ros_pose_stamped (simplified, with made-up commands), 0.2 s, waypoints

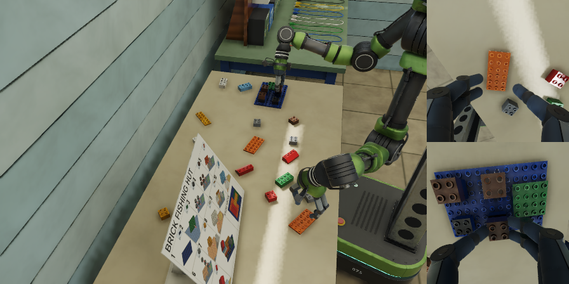R 606 -37 797, 1 -5 -100, 24 -97 6, 26, tips 0 -21 144, 12 22 146, -12 22 146. L 234 574 820, 0 0 -100, 97 -25 0, 45, tips 0 32 145, 12 -31 146, -12 -31 146. Base. Camera 88 1280 1724, 42 -61 -67, -84 -54 -4
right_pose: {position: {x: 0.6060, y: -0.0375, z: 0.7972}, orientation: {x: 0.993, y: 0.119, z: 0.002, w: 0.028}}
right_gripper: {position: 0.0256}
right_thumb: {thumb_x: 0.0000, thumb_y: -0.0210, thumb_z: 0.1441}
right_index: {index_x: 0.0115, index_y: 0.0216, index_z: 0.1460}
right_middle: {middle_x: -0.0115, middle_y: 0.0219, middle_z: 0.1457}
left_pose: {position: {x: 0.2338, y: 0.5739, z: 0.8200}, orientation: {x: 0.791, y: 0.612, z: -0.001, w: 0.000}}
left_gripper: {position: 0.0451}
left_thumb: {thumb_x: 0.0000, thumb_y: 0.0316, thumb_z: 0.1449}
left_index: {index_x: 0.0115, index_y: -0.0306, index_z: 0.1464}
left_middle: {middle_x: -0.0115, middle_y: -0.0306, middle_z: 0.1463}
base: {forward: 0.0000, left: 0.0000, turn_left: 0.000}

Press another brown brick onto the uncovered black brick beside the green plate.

right_pose: {position: {x: 0.6064, y: -0.0374, z: 0.7972}, orientation: {x: 0.993, y: 0.119, z: 0.002, w: 0.028}}
right_gripper: {position: 0.0114}
right_thumb: {thumb_x: 0.0000, thumb_y: -0.0027, thumb_z: 0.1370}
right_index: {index_x: 0.0115, index_y: 0.0029, index_z: 0.1392}
right_middle: {middle_x: -0.0115, middle_y: 0.0043, middle_z: 0.1390}
left_pose: {position: {x: 0.2338, y: 0.5738, z: 0.8202}, orientation: {x: 0.791, y: 0.612, z: -0.001, w: 0.000}}
left_gripper: {position: 0.0466}
left_thumb: {thumb_x: 0.0000, thumb_y: 0.0332, thumb_z: 0.1454}
left_index: {index_x: 0.0115, index_y: -0.0321, index_z: 0.1468}
left_middle: {middle_x: -0.0115, middle_y: -0.0307, middle_z: 0.1463}
base: {forward: 0.0000, left: 0.0005, turn_left: 0.001}
